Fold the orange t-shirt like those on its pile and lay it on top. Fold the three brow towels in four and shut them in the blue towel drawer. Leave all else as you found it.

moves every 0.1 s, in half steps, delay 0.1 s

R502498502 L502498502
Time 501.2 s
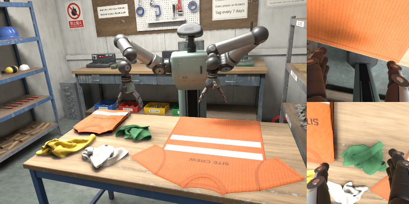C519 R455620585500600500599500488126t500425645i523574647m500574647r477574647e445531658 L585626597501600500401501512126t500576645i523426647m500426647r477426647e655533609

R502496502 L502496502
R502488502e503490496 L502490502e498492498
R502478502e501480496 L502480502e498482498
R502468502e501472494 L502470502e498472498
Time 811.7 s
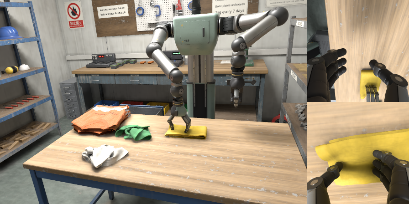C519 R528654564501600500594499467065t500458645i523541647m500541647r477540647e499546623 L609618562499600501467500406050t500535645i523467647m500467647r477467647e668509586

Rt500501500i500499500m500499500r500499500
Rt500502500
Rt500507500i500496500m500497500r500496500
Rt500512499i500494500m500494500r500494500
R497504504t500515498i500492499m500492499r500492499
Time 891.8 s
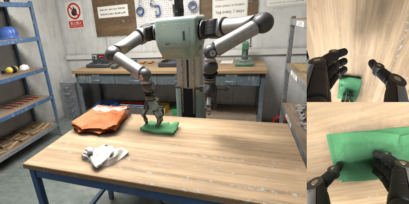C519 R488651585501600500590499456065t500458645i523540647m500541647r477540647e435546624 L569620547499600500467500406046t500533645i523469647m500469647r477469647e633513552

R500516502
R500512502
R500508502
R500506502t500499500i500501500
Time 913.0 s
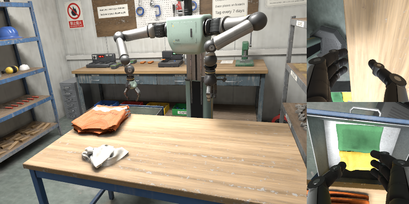C519 R449645697500600500599500484053t500465645i523535646m500536647r477536647e429530754 L580620595500600500459500409046t500533645i523469647m500469647r477469647e645513594

R502500502
hold
hold
R504500503
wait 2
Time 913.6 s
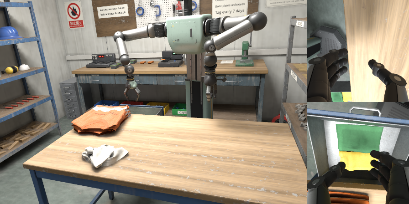C519 R449646697500600500599500484055t500463645i523535646m500536647r477536647e429530754 L580620595500600500459500409046t500533645i523469647m500469647r477469647e645513594

hold
R506484489500492500500 L488498500498502502500
R515468474500482500500 L474498497498504502500t500499500m500501500
R519454461500480500500 L464500496498506502500
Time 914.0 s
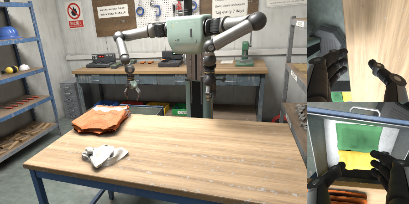C519 R450643695500600500599500488055t500463645i523535646m500536647r477536647e429529753 L578620595499600499458499409046t500533645i523469647m500469647r477469647e644513594

R522448455500480500500 L458500494498506502500
R523446449500480500500 L450500493498506502500
R526448446500478500500 L446498494498506502500i500501500r500501500
R523454443500478500500 L440498493498506502500
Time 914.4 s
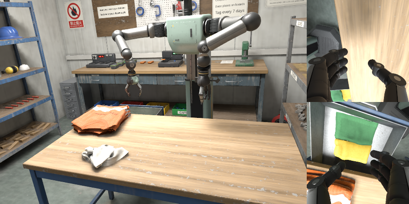C519 R454633685500600500600500504055t500463645i523535646m500536647r477536647e428526746 L568620593498600498454497411045t500532645i523469647m500470647r477469647e635513591

R517464442500480500500 L436498493498504502500
R511478437500478500500t500501500i500499500m500499500r500499500e502482431 L432500492497504504500
R508486432500476500500i500498500m500498500r500498500 L428498491495506503500t500499500i500501500m500501500r500501500e432496494
R505488426500476502500t500503500 L429498489496506501500
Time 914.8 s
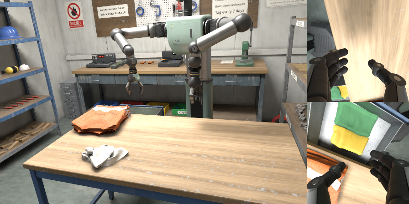C519 R457627671500600500598500521054t500463645i523535647m500535647r477535647e428523732 L554621591497600496450495413044t500532645i523470647m500470647r477470647e622513588

R505488418500476502500t500501500i500499500 L427496489498506502500
R503492415500476500500t500502500i500499500m500499500r500499500 L430502491498506502500
R502490409498476500500t500506499i500496499m500496499r500496499 L428498491497506504500t500499500
R501490405498476500500t500501500i500499500m500499500r500499500 L430498491497504504500
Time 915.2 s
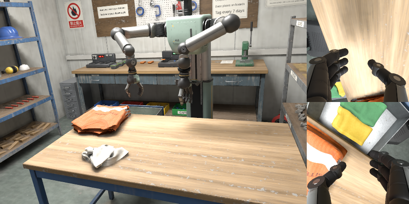C519 R458624653500600500592500538051t500465645i523534647m500534647r477534647e432520716 L538620588496600494446493416043t500531645i523471647m500471647r477471647e607513588

R501492405500476500500t500504500i500498500m500497500r500497500 L434498492498504502500
R501492407500476500500t500500501m500499500r500499500 L436498493496506501500
R500494411500476502500t500502500 L441498491495506503500i500501500m500501500r500501500
R499494414498476502500t500507499i500496500m500496500r500496500 L444498494497506504500
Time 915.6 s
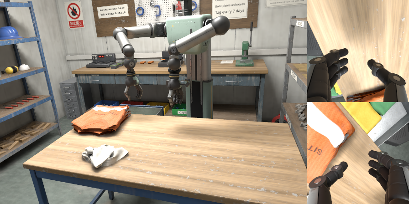C519 R458623631501600500584499555046t500468645i523532646m500531647r477531646e439520698 L523620585495600492443490418042t500531645i523471647m500471647r477471647e593514590

R500494421498476500500t500501500i500497500m500498500r500498500 L448498495498506502500
R498494431500476500500t500503500i500499500 L454498496496506501500
R499496439500476502500t500499500i500499500m500499500r500499500 L460498495496504501500t500499500
R501496451498476502500t500501500 L470498497497504504500
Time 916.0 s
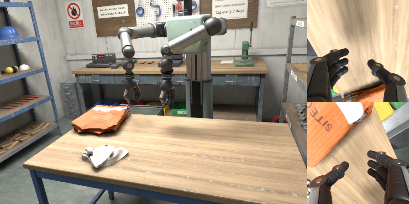C519 R457622614501600501572499569041t500471644i523529646m500529646r477529646e450520683 L512620583493599490440488421042t500531645i523471647m500471647r477471647e583515593

R502496466498478500500t500499500 L478498498497506504500e480496509
R501496482498486500500m500499500 L490498500e480498509
hold
hold
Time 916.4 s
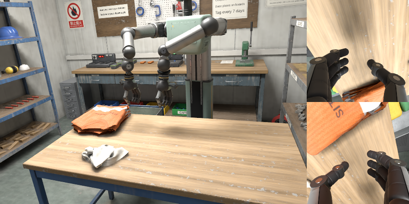C519 R457622607501600500563500578040t500471644i523529646m500528646r477528646e456520677 L508620583492599489438486423041t500530645i523472647m500471647r477471647e579514594

hold
hold
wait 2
L504498503
hold
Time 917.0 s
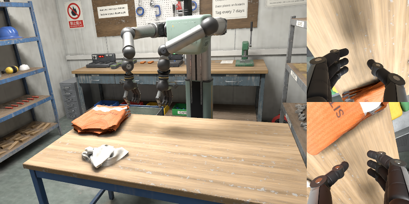C519 R457622608500600500563500578040t500470644i523529646m500528646r477528646e456520677 L508620583492599489438486423041t500530645i523472647m500471647r477471647e579514594

hold
hold
B501500500
B505501499
B512502498
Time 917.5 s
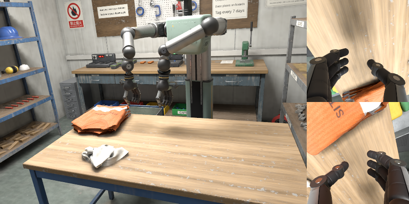C519 R457622608500600500563500578040t500470644i523529646m500528646r477528646e456520677 L508620583491599489438486423041t500530645i523472647m500471647r477471647e579514594

B518503497
B524504497
B529506496
B534507495
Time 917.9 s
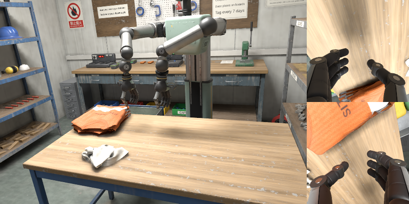C519 R453622602500600499563500577040t500470644i523529646m500528646r477528646e453520671 L504620577491599489437486423041t500530645i523472647m500471647r477471647e575515588

B538507495
B542507494
B545508494
B547508493
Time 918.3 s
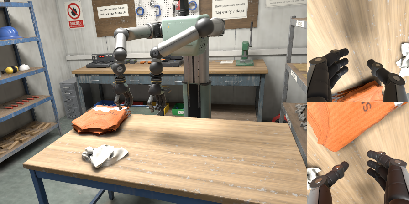C519 R445622589500600500564500576040t500470644i523529646m500528646r477528646e445520658 L495620563491599489436486424041t500530645i523472647m500471647r477471647e566514572

B549508493
B550509493
B551509493
B550509493
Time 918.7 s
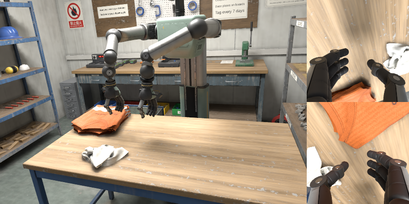C519 R433622572500600500566500575040t500470644i523529646m500528646r477528646e435520641 L482620545491599490435486426041t500530645i523472647m500471647r477471647e554514553

B548509493
B546508493
B543507494
B540507495
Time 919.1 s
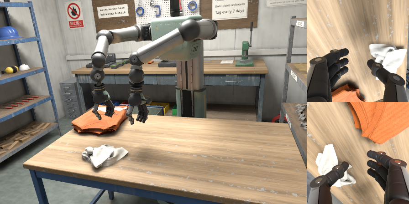C519 R421622555500600500568500574040t500470644i523529646m500528646r477528646e424520624 L469621527491599490433486427041t500530645i523472647m500471647r477471647e542514534

B535507495
R503496505 B532506495
B527505496
B520503497
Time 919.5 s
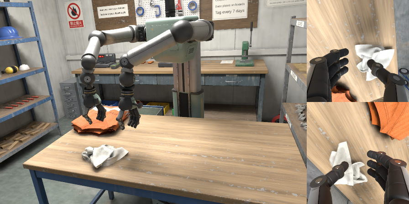C519 R411622543500600500569500573040t500470644i523529646m500528646r477528646e416520612 L460620514491599490432486428041t500530645i523472647m500471647r477471647e532514519

B514502498
B508502499
hold
hold
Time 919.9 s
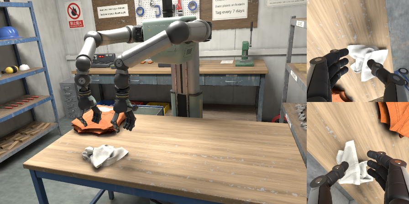C519 R407622538501600500569500572040t500470644i523529646m500528646r477528646e412520607 L455621508491599490431486429041t500530645i523472647m500471647r477471647e528514513

hold
hold
hold
hold
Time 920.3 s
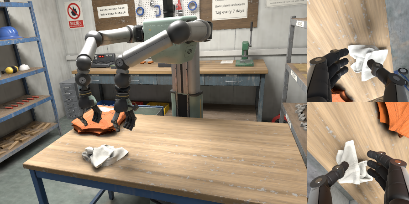C519 R408622538500600499569500572040t500470644i523529646m500528646r477528646e413520607 L456620509490599490431486429041t500530645i523472647m500471647r477471647e528514513

hold
hold
hold
hold
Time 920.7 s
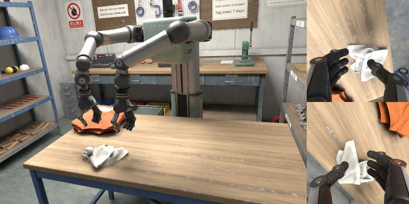C519 R408622538500600500569500572040t500470644i523529646m500528646r477528646e413520607 L456620508491599490431486429041t500530645i523472647m500471647r477471647e528514513

R500506500500488502500
R496514497498476502500
R497520495498472502500
R495524493498472502500t500500501i500499500r500499500
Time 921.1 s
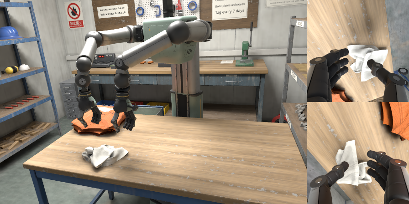C519 R407624537500600499563501578040t500470644i523529646m500528646r477528646e413521606 L456620508490599490431486429041t500530645i523472647m500471647r477471647e528514513

R494530491497472504500t500503500m500499500
R492532490497472504500t500501500
R492534490497472504500
R490534490497472504500
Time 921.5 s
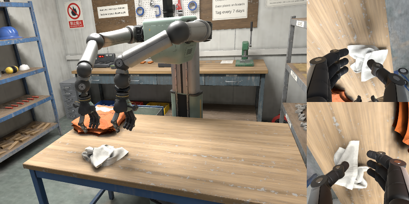C519 R405630535499600497545503589039t500471645i523528646m500528646r477528646e416524603 L456620508490599490431486429041t500530645i523472647m500471647r477471647e528514513

R492534490498472502500
R490534488498472502500
R492534490495472503500
R492530490495472503500e523538488
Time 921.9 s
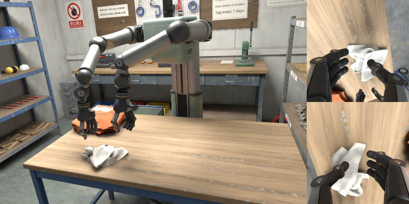C519 R403638532498600496524505597038t500471645i523528646m500527646r477528646e420529600 L456620508490599490431486429041t500530645i523472647m500471647r477471647e528514513

R493528493497472504500e526542489
R495524495498474502500e526540489
R496518497498474502500
R498512500497474504500
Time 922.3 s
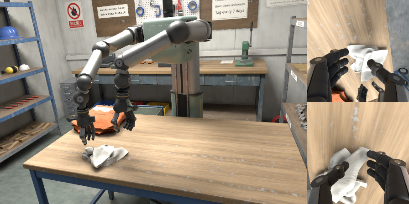C519 R401645529497600493504507600038t500471645i523528646m500527646r477528646e424536598 L456620508490599490431486429041t500530645i523472647m500471647r477471647e528514513

R500504502497484504500
hold
R501498504500500500500
hold
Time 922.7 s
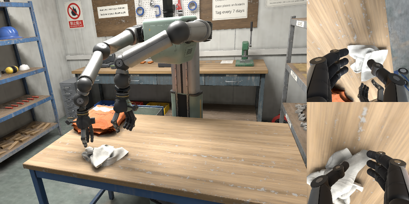C519 R400647529497600491491508599038t500471645i523528646m500527646r477528646e424537598 L456620508490599490431486429041t500530645i523472647m500471647r477471647e528514513

hold
hold
hold
R501496506
hold
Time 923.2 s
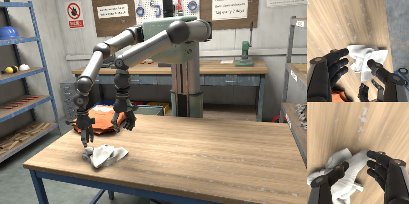C519 R400647529497600492491508599038t500471645i523528646m500527646r477528646e424537598 L456620508490599490431486429041t500530645i523472647m500471647r477471647e528514513

hold
hold
R505504505498494500500
R508510503498490500500
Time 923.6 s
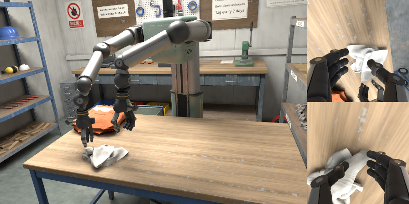C519 R400647529497600492491508599038t500471645i523528646m500527646r477528646e424537598 L456620508490599490431486429041t500530645i523472647m500471647r477471647e528514513

R508518503496488499500
R510520502496488499500
R507520505496488499500
R508518503496488499500e510532500
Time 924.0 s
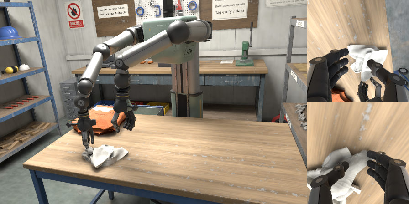C519 R401651529498599489483510598038t500471645i523528646m500527646r477528646e424539599 L456620508490599490431486429041t500530645i523472647m500471647r477471647e528514513

R504518503
R503516505
R504512503
R501510504t500501500i500499500m500499500r500499500
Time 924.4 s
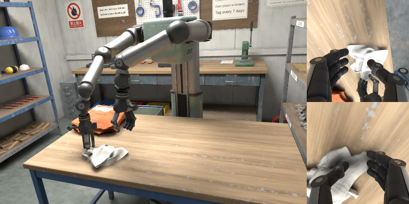C519 R402655528499599488478512597038t500471645i523528646m500527646r477528646e425544599 L456620508490599490431486429041t500530645i523472647m500471647r477471647e528514513

Rt500502500
R504502503t500508498i500496499m500496499r500496499
R504502501t500514497i500493499m500493499r500493499
R504502501t500516495i500492498m500492498r500492498
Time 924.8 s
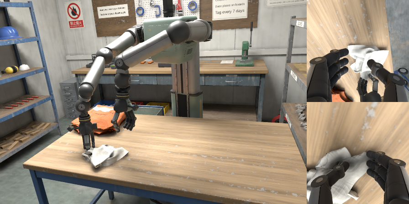C519 R402656528499599488478512597036t500473644i523527646m500526646r477526646e427545599 L456620508490599490431486429041t500530645i523472647m500471647r477471647e528514513

R504500501t500513496i500493499m500493499r500493499
R504500501t500510497i500493499m500493499r500493499
hold
R504498503t500506499i500495500m500495500r500495500
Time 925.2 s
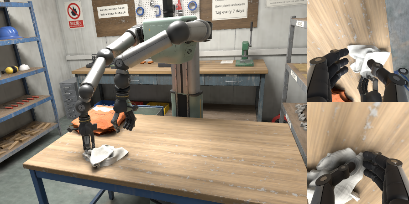C519 R402656527499599488478512597013t500487640i523519645m500518644r477518645e428546598 L456620508490599490431486429041t500530645i523472647m500471647r477471647e528514513

R502498502i500495500m500496500r500495500
R504498501t500505499i500495499m500495499
Rt500505499i500495499m500495499r500496499
R504498503t500505499i500495499m500495499r500496499
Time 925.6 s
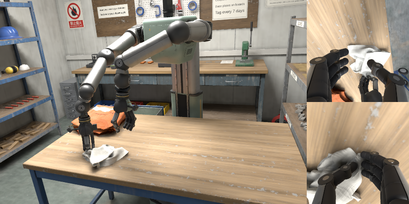C519 R402656527499599488478512597006t500491640i523514645m500514645r477513645e429546597 L456620508490599490431486429041t500530645i523472647m500471647r477471647e528514513

R504498503t500505499m500494499
R504498501t500505499i500496499r500497500
Rt500506498i500496499m500493498
R504498503r500498500
